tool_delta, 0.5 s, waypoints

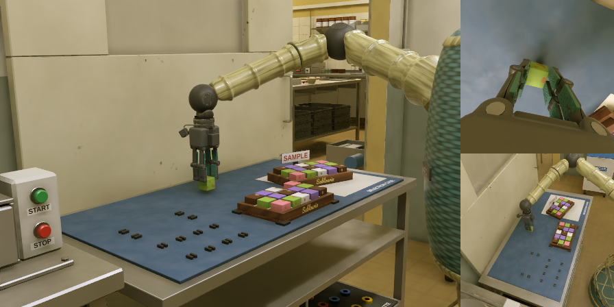R -83 360 1501, 0 100 0, 67 0 74, 36. Camera 427, 0 19 98, 100 2 0

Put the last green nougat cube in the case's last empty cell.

R406529446500500500499
